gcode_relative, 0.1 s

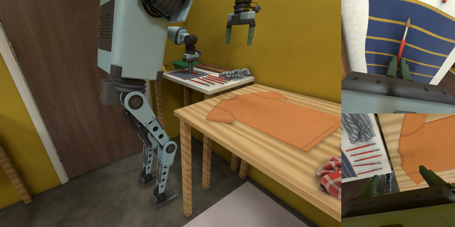R 376 -320 1038, 0 0 -100, 0 -100 0, 110. L 436 123 821, 0 0 -100, -100 2 0, 9. Base. Camera -375 -917 1127, 46 77 -44, 84 -53 -6

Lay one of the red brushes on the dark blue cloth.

T2 G91 G1 X-0.1 Y0.5 Z-0.5 A0.0 B0.0 C0.0 S7.3
